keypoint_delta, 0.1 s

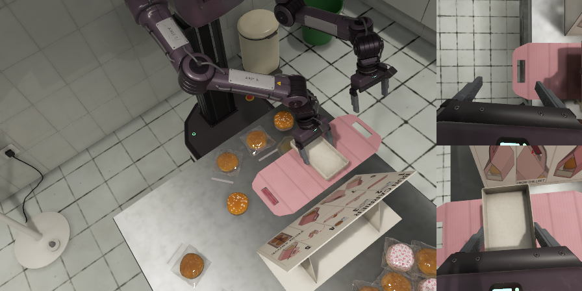R 169 1094 617, 26 89 -37, -83 1 -56, 94. L 362 1052 780, 16 94 -30, -87 0 -49, 110. Base. Camera 1159, -13 84 52, 99 15 0

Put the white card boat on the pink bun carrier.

R500501500497500498504500503 L500500500500500500500500500 B500500500
